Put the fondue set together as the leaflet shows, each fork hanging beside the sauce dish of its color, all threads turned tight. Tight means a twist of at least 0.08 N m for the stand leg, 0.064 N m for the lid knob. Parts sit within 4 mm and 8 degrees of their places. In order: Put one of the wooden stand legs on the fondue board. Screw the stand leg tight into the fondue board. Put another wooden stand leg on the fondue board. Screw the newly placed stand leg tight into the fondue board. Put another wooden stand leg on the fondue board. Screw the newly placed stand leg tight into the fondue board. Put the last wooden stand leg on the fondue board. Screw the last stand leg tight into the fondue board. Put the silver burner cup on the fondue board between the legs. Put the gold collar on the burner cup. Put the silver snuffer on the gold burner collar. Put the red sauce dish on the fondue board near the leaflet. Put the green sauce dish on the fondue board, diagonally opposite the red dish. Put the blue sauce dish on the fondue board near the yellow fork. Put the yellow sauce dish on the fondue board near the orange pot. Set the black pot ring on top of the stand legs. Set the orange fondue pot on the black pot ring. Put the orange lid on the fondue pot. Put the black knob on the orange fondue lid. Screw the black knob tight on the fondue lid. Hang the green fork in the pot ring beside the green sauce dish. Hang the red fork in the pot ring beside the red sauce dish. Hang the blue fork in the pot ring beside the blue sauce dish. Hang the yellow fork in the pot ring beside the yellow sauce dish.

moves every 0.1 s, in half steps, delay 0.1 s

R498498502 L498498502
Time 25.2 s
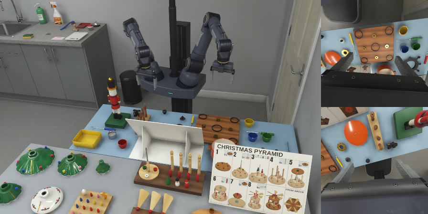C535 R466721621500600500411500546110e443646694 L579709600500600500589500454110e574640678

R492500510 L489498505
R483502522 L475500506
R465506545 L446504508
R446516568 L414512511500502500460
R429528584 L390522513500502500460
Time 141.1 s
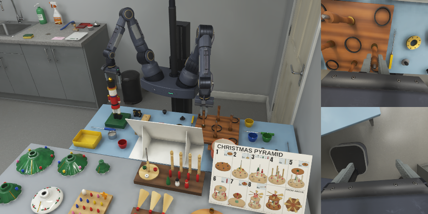C535 R395757706500600500411500546110e432641744 L553761589500600500404500529017e559648644

Le496500499
hold
hold
L500502502500546500500
L500502502500594500500
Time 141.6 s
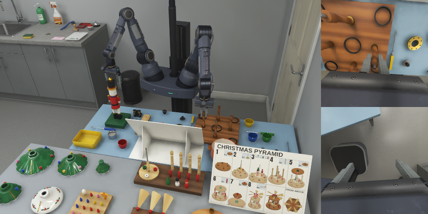C535 R395757706500600500411500546110e432641744 L553763589500600500406500533017e557648643

L500502502500612500500
L500502502500614500500
L502502502500614500500
L502502502500614500500
L502502502500612500500
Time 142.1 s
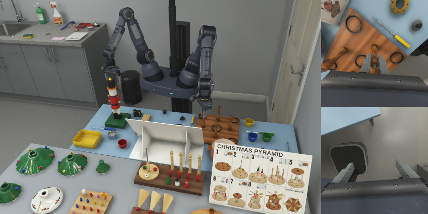C535 R395757706500600500411500546110e432641744 L553763589500600500481500598017e563649643

L500502502500612500500
L500502502500612500500
L502502502500614500500
L502502502500614500500e524508499
L502502502500612500500
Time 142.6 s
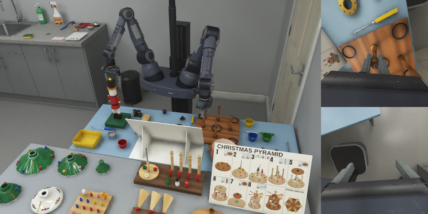C535 R395757706500600500411500546110e432641744 L553763589500600500576500565017e568650643

L500502502500612500500
L500502502500612498500
L500504502500614500500
L500504502500612500500
L500504502500614500500
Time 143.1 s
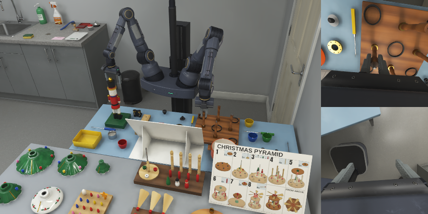C535 R395757706500600500411500546110e432641744 L553763589500600500594500465017e573652643

L500504502500612500500
L500502502500614500500
L500502502500612500500e524512499
L500502502500612500500
L500502502500614500500
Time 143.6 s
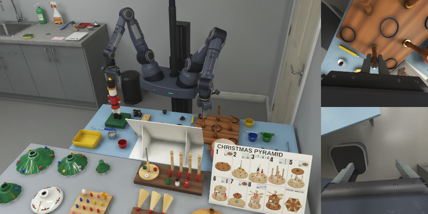C535 R395757706500600500411500546110e432641744 L553763589500600500516500401017e578654643

L500502502500614500500
L500504502500614500500
L500504502500612500500
L500504502500614500500
L500504502500616500500
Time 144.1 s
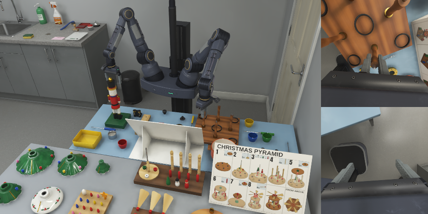C535 R395757706500600500411500546110e432641744 L553763589500600500422500437017e583656643

L500504502500616500500
L500504502500612500500e526518496
L500504502500606500510
L500504502500564500509
L500504502500524500500
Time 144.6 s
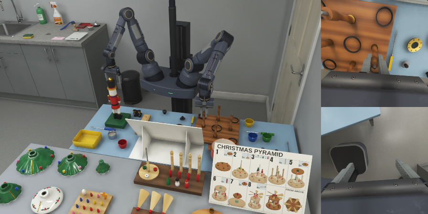C535 R395757706500600500411500546110e432641744 L553763589500600500405500531017e588660643

hold
hold
hold
L502496502500494500500
L502496502500454500500
